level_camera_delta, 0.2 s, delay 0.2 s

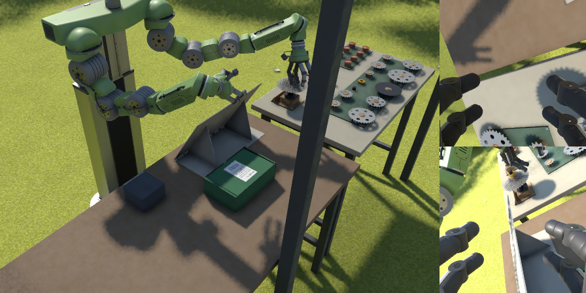R 65 837 1397, 46 46 76, 57 50 -65, 65, tips 19 -41 146, 18 40 147, -18 41 147, -18 -40 146. L 371 961 1648, 12 91 -39, -43 40 81, 66, tips 19 41 147, 18 -41 147, -18 -40 146, -18 41 147. Base. Camera 2002, 1 63 78, 100 -1 0

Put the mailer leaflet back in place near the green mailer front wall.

done
